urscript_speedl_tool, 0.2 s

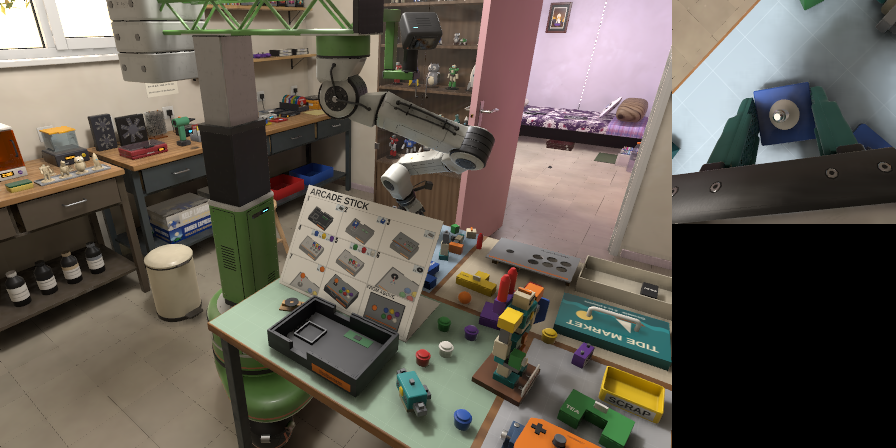R 306 655 1351, 50 85 16, 30 0 -95, 49. Base. Camera 686, 0 43 90, 100 1 0

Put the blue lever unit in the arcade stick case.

speedl(in_tool([0.008, 0.000, -0.012, 0.00, 0.00, 0.00]), a=5)
rq_move(149)
set_base([0.000, 0.000, 0.00])
